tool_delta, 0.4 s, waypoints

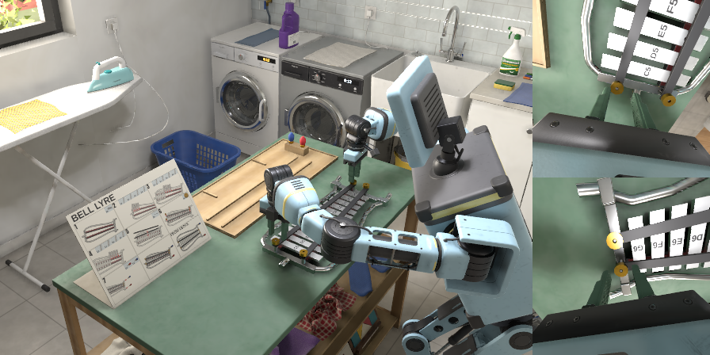R 334 1063 1783, 2 100 -1, -55 0 -84, 37. L 39 1053 1409, 0 100 0, 82 0 -57, 37. Base. Camera 1145, 0 51 86, 100 0 0

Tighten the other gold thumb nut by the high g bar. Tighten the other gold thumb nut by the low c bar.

R507501490500500396500 L500522494500500399500 B500500500
